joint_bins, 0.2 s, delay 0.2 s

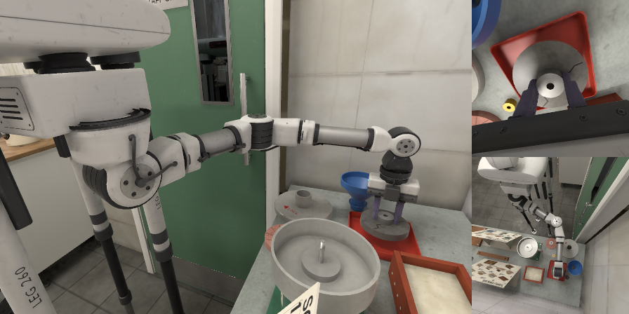R joints -74 89 94 67 89 86 102, 727 412 80, 1 -1 -100, 100 -10 1, 39. Torso joints 654. Base. Camera 595 -263 513, -40 83 -38, 91 42 -5

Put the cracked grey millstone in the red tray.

128 124 131 128 130 124 128 68 128 128 128 128
